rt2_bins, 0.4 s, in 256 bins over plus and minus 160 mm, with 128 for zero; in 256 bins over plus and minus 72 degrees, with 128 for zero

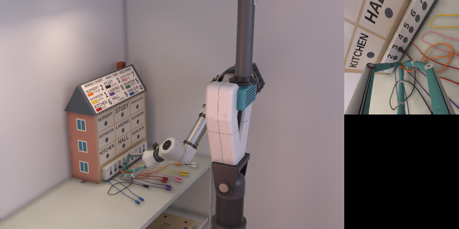R 595 -288 36, 84 -3 -54, -54 3 -84, 7, tips 0 -10 198, 9 4 199, -9 4 199. Base. Camera -472 1439 1011, 41 -85 -33, -90 -43 -1

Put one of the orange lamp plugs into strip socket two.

0 131 128 129 127 137 131 245 128 133 126 121 124 125 134 125 124 128 128 128
